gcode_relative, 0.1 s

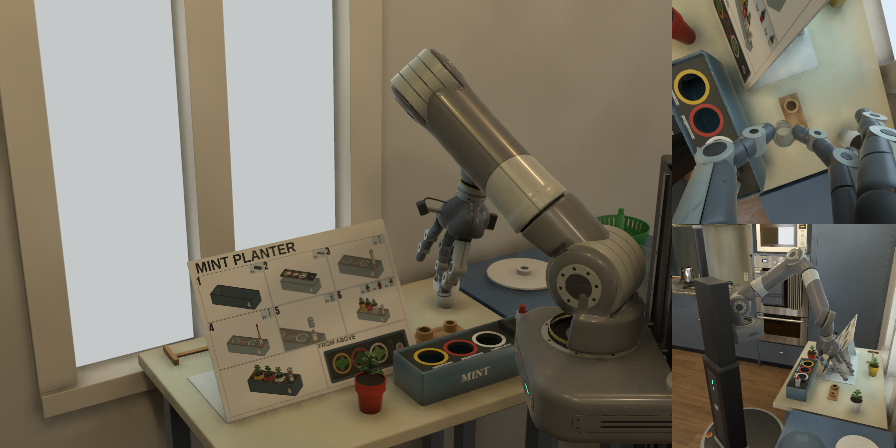R 242 -509 149, 26 2 -96, 14 -99 2, 21, tips 0 -24 175, 30 100 174, 0 21 178, -30 99 175. Base. Camera 407 1479 1060, 3 -93 -37, -100 -2 -1

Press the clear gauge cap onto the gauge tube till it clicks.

G91 G1 X-17.9 Y12.7 Z5.9 A-0.3 B0.3 C-3.8 S6.0
